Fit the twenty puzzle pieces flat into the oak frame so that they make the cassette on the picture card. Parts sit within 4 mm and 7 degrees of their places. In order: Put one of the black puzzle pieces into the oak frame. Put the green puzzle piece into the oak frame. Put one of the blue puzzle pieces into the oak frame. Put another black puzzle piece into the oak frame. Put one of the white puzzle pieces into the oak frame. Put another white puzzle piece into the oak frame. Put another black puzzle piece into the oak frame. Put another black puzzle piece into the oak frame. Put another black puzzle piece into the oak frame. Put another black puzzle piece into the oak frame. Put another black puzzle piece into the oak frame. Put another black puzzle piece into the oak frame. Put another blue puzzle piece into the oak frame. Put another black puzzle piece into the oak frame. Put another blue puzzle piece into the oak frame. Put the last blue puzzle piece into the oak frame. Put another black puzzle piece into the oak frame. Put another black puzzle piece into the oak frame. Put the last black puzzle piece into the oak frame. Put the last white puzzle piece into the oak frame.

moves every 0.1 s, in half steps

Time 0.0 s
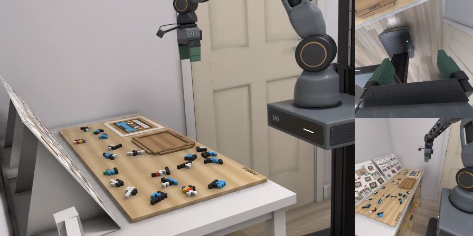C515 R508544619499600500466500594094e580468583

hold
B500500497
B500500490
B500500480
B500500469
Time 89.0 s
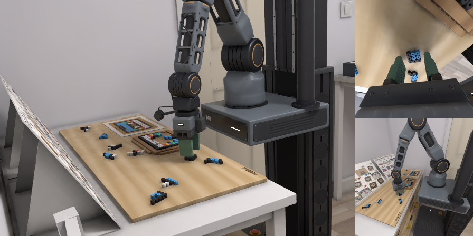C515 R502600526500600500539500592043e526475557

R500500500
hold
hold
hold
R500512500500498500500
R500524500500498500481
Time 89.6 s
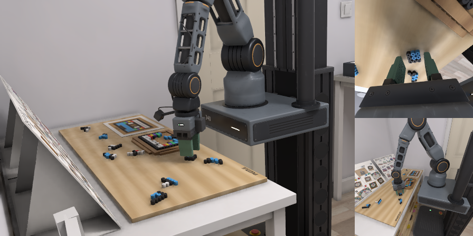C515 R502601526500600499539500592043e525475557

R500520500
hold
hold
hold
hold
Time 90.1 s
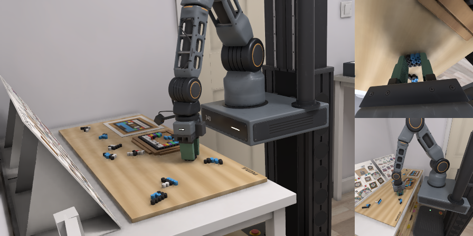C515 R502603526500600499539500592029e524477555

R500498500
R500484500500500500494
R500470503
R499468513500492500500
R496474527500478500500
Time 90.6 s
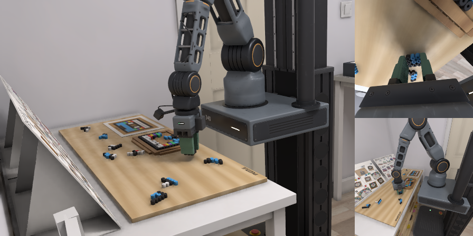C515 R502598527500600499537501593028e526474558

R490482552500458500500
R485488576500442500500
R484494589500434500500
R484498589501432501500
R485502582501436501500
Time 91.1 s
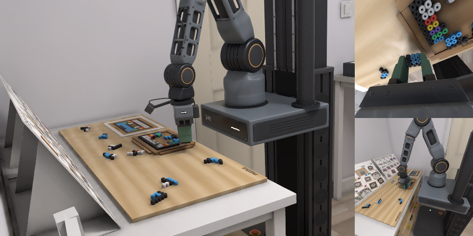C515 R498596545500600499488501599028e526470570

R488506573501444501500
R491514554501458501500
R494518534503474500500
R497512514501488499500
R499504504500496500500
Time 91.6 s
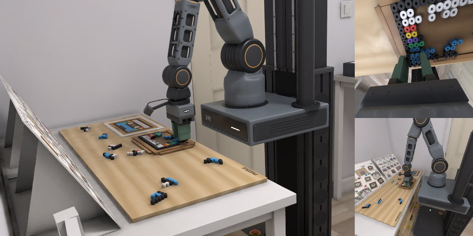C515 R496598557500600500457500590028e523470574

hold
hold
hold
R500502500
R500504500500498500500
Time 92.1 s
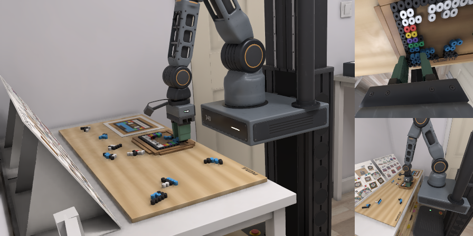C515 R496599558500600500456500590028e523470574

R500508500
R500510500
R500510500
R500506500
hold
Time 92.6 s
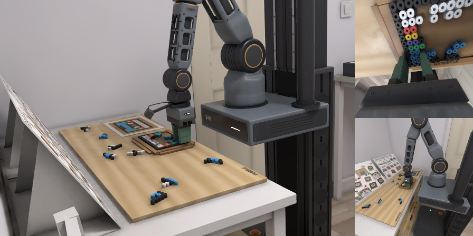C515 R496601558500600500455500590028e521471572

R500500500
hold
R500500500500500500510
R500500500500500500505
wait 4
R500498500
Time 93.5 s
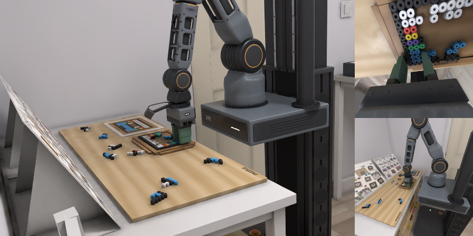C515 R496601558500600500455500590033e521471572

R500492500
R497484503500498500510
R486480508500492500500
R467480518500484500500
R436484535500468500500
